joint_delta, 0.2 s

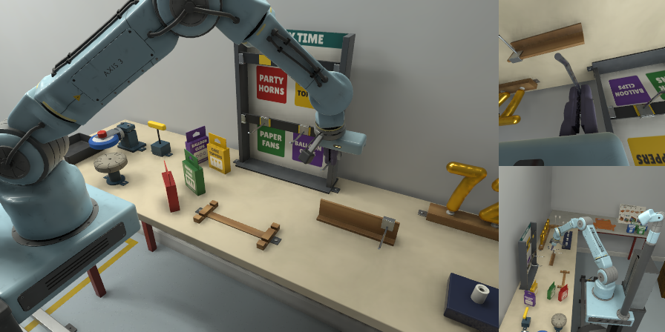R joints 56 49 12 84 -5 42 -63, 508 -446 188, 29 -1 -96, 1 100 0, 3. Torso joints 586. Camera -190 -647 598, 73 45 -52, 52 -86 -3

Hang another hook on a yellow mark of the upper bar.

R465447496538502510534497
